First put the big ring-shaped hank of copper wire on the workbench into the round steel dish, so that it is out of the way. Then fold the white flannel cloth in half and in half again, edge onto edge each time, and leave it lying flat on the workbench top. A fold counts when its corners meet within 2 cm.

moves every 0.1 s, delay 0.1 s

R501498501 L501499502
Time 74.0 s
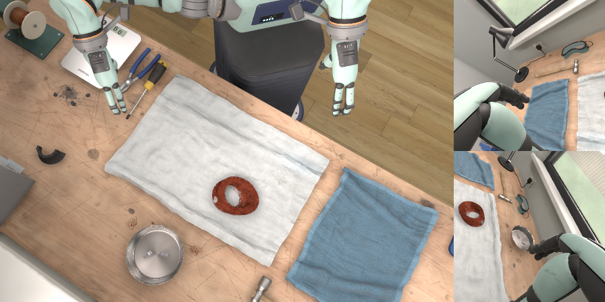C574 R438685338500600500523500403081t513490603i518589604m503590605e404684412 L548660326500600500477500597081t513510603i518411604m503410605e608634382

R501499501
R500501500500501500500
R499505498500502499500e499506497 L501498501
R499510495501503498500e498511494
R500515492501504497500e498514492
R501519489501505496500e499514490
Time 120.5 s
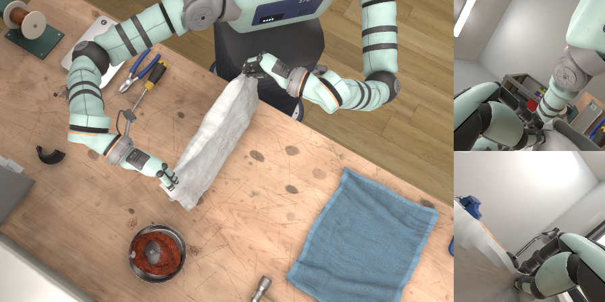C574 R470695287545583467571444457000t513531605i519541605m502538605e413706370 L511694355434572522561568460000t510474606i519464603m507460606e602725360

R519509489 L520509490
R520511489 L520511489
R519512490 L519513489500500499500
R519514490 L519514489500501499500
R520516490501499500500 L520516489501502498500
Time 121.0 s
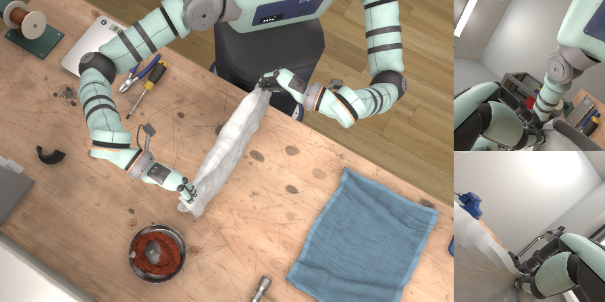C574 R480701281545583467571444457000t513531605i519541605m502538605e417709364 L522701348435572522561568460000t510474606i519464603m507460606e609728362

R521518489503498500500 L521518488501503496500
R521519488503498500500 L521519488501503496500
R521519488502498500500 L521520487501503496500
R521519488502498500500 L521520488501503496500
R521520488503498500500 L521520488501502496500
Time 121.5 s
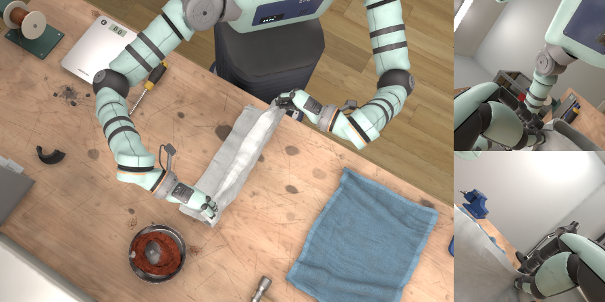C574 R492713274546584473573446457000t513531605i519541605m502538605e424715356 L533713341440575527563565458000t510474606i519464603m507460606e615729364

R521521488 L520521488501501497500
R521521488 L521522488
R521521489501500502500 L520522489499500498500
R520521490502500504500 L519521490497500496500
R519520490503500506500 L517521491496500494500
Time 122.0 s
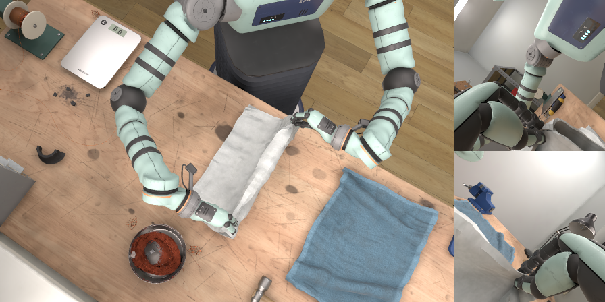C574 R503726267545586477575450457000t513531605i519541605m502538605e434721349 L545725334444578528566562458000t510474606i519464603m507460606e619731366

R519520490504500508500 L515520492495500492500
R517518492504500508500 L514518493495500492500
R514514494503500507500 L512515494496499493500
R508506497502500504500 L507508498497500496500
R503500500
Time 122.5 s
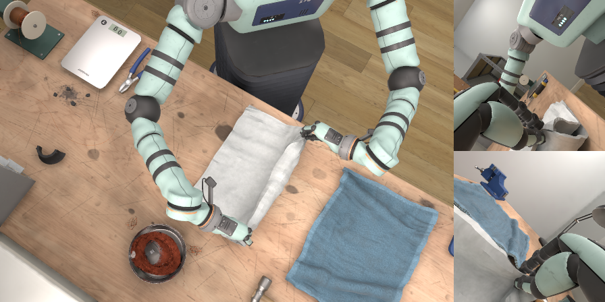C574 R512737262533593483581463454000t513531605i519541605m502538605e444721342 L552736329454586522573550454000t510474606i519464603m507460606e622730367

hold
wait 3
R500498501
hold
hold
R505505501500502504500 L504505500498499497500
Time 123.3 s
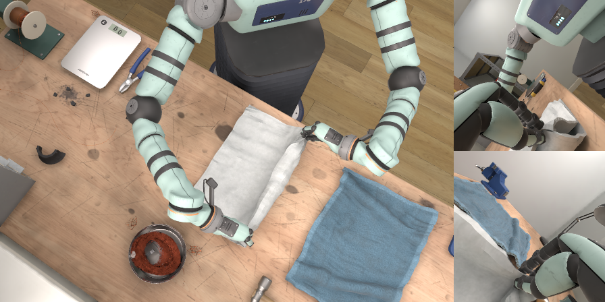C574 R512737262533593484581463454000t513531605i519541605m502538605e445721341 L553737329455587522573550453000t510474606i519464603m507460606e623729367

R510512499501503508500 L509512500496499493500
R513515499501504509500 L511515500495500492500
R513515499502503509500 L511516499495500492500t505474490
R512514500503502508500 L510516499495499492500
R510513500503501507500 L509514500495499492500
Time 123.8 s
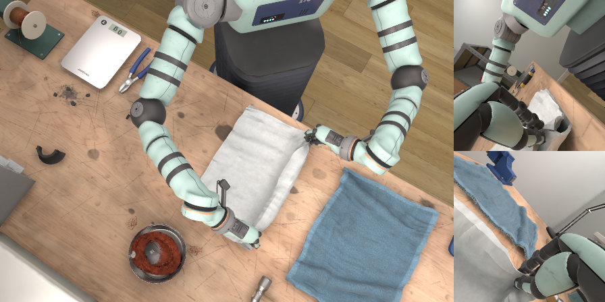C574 R516744261521597484582474449000t513531605i519542605m502538605e449720339 L557744328465592516578538451000t510474606i519464603m507460606e625730368

R509512501503500506500 L509512501496500493500
R508510501503500506500 L508511501496500494500
R505506501 L505506501497500496500
R502500501501500501500
hold
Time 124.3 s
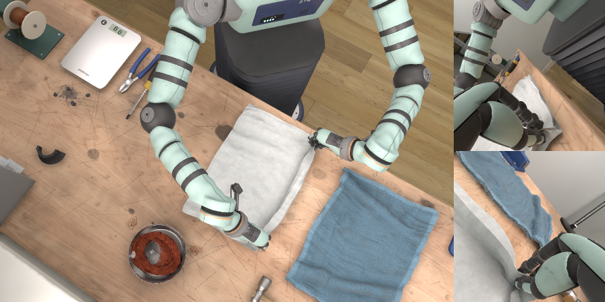C574 R520751260510599489584486448000t513531605i519542605m502538605e454720336 L561751328476597508582525449000t510474606i519464603m507460606e627730370

hold
L500499501
hold
R501499501t501517493i498489495m502497498 Lt504478492i498504498m497506496
R502499501t500499499i500507501m500512502 L502498501t503496498i500489503m497492500
R502498500t499478501i501528502m499531502 L503498500t503517500i500469504m498471501
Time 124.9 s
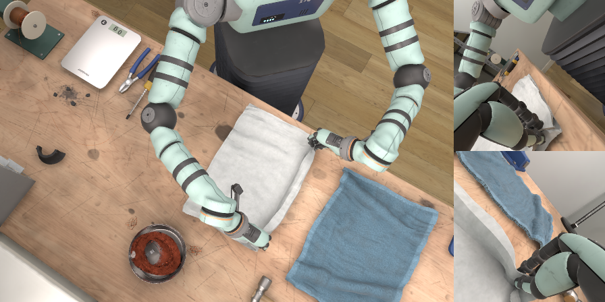C574 R520751260510599490584486448000t514531605i520542605m503539605e455720336 L561751328476597508582525449000t509474605i518464603m504460606e627730369

R502498500t499471500i498535500m500534501 Lt503525500i500464503m500464501
R503498500t499473500i499524499m501523499 L502499500t501524499i500468499m500475499
R504498500t500486499i498513498m501513498 L503499499i499482497m500487498
R504498500 L504498499t500505499i500489497m500495498
R504497499 L504498499i500496498
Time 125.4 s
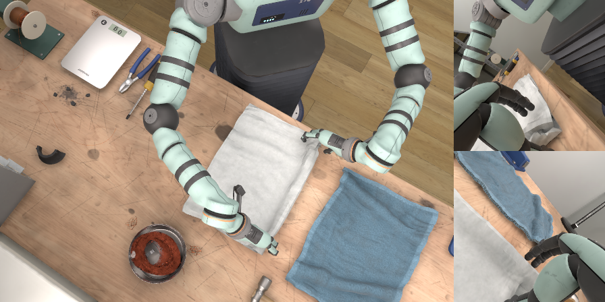C574 R522751260510599490584486448059t513503605i518575606m503575606e456719335 L563751327476597508582525449059t512497604i518426606m503425606e627730369

R505495498 L505496498
R507493497 L507493497
R508490497 L508490497
R508485497 L509486497
R507479498 L508480497
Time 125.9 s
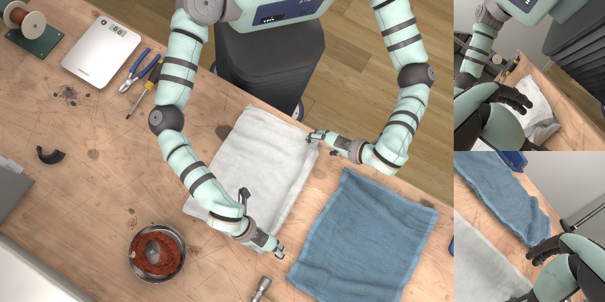C574 R525748257510599490584486448062t513502605i518577606m503577606e460718333 L566748325476597508582525449063t512499605i518424605m503423605e628727369

R506474498 L505475498
R504473499 L504474499
R503476500 L503476500
R502481500 L502481500
R501487501 L501487501
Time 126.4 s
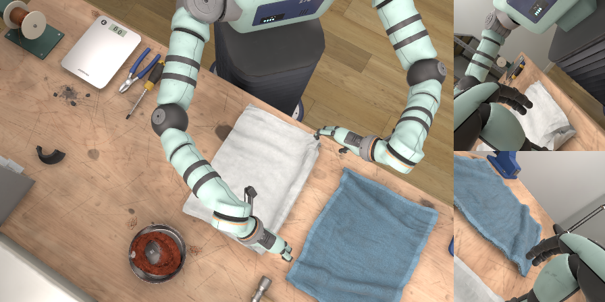C574 R528736256510599490584487448062t513502605i518577606m503577606e463711331 L569736323476597508582524449063t512499605i518424605m503423605e630719366

R500492501 L500493501
hold
R500498502
hold
L500498502
hold
R500497502
R500491502e505493501 L500492502e497492501
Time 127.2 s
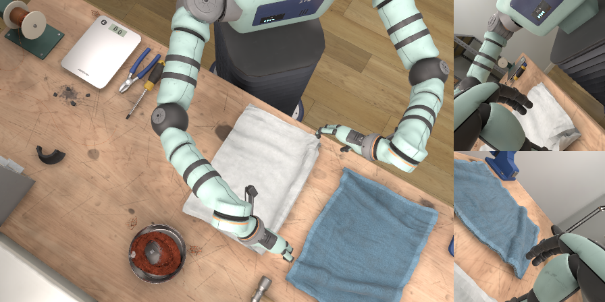C574 R528733256510599490584486448062t513502605i518577606m503577606e464710330 L569733323476597508582525449063t512499605i518424605m503423605e631717366

R500481502499500500500e509485504 L500483502e497479503
R500473503e513479506 L500475503499500500500e496469505
R500471504e515477506 L500472503e494467505
R500475503e516478505 L500475502e492470504
R501480501e516479505 L501481501e492474504
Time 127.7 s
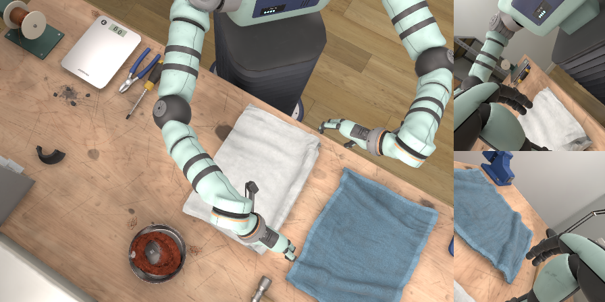C574 R528723256510599489584486448062t513502605i518577606m503577606e467701333 L569723324476597508582524449063t512499605i518424605m503423605e630705368

R501484500e515479505 L501483500e491477504
R500484500e516479506 L501483500e490477504
R500486501e517479506 L500486500e489478504
R500494502e516486505 L500493501500500500500e490486503
R500500502e510497502
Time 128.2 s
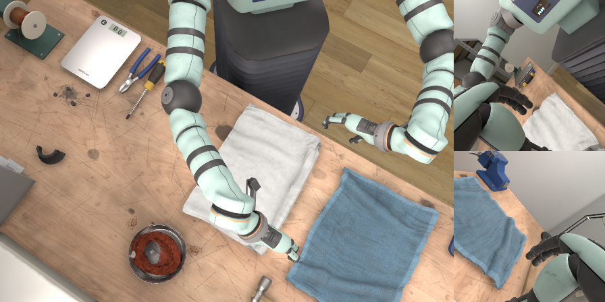C574 R528713256510599489584486448062t513502605i518577606m503577606e474689336 L569714323476597508582524449063t512499605i518424605m503423605e626692370

R501501501
hold
R500496501500500500500 L500497500
hold
R498496506500502500500 L498497502500498500500
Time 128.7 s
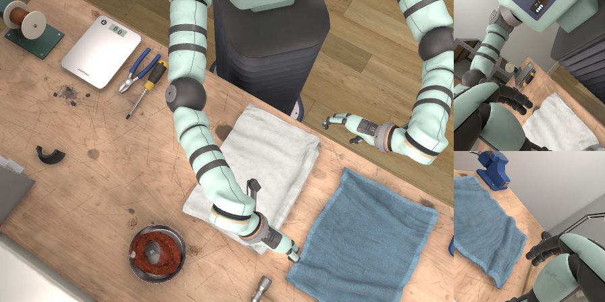C574 R528715255510599490584486448062t513502605i518577606m503577606e475689337 L569714323476597508582525449063t512499605i518424605m503423605e625691371

R496497510501505500500 L496498499501495499500
R494498516501509500500 L494499496501491498500
R492499521501512500500 L491499493501487498500
R490500524502514500500 L489500492501485498500
R489501526502515500500 L489501492501483498500
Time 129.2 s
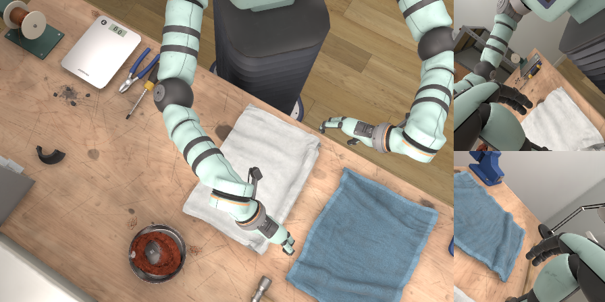C574 R525714262508599490577487437062t513502605i518577606m503577606e466695339 L566714321477597507589523461063t512499605i518424605m503423605e625692371

R490503526502516500500 L490503492501483498500
R491505525502516500500 L490505491501483498500
R491507524502516500500 L489507491501484497500
R491508524502516500500 L490508492501484497500
R491508524502515500500 L490509492501483498500
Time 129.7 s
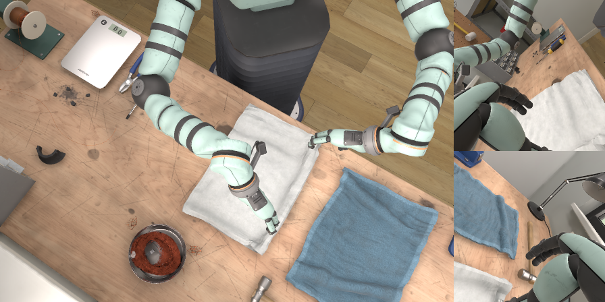C574 R519717275505599490554489417062t513502605i518577606m503577606e452701345 L560718315481598503598519491063t512499605i518424605m503423605e624694371

R491509524502515500500 L490510492501483498500
R491510524502516500500 L489510492500484497500
R491510523502516500500 L489509492500484497500
R490509523502516500500 L490509492501483498500
R491509524502516500500 L490510492501483498500
